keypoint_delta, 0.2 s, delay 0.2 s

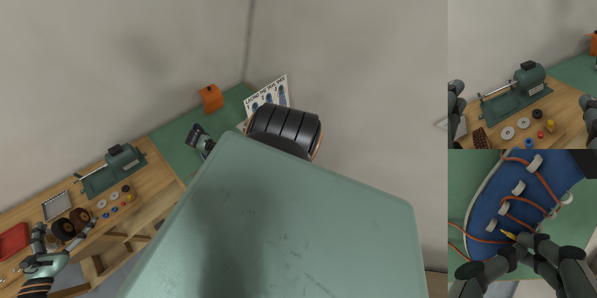R -76 757 487, 24 90 36, 34 -42 84, 0, tips 0 -3 143, 12 3 145, -12 2 145. L -537 574 59, -20 19 96, 97 20 16, 126, tips 0 75 145, 12 -74 147, -12 -74 147. Base. Head -62 57. Camera 1649, 0 84 54, 100 0 0

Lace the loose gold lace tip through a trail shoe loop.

R489510492500500500500500500t500515491i500487493m500487493 L500500500500500499500500499 E501500
